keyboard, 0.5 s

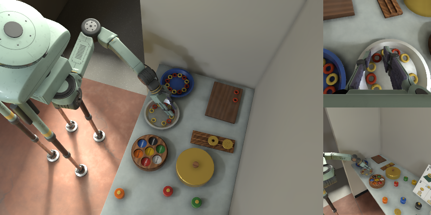R 64 1441 691, 53 76 -37, -54 -4 -84, 33. Base. Camera 1473, 1 90 44, 100 -1 0

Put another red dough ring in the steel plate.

> d48 r32 w11 k2 q10 l1
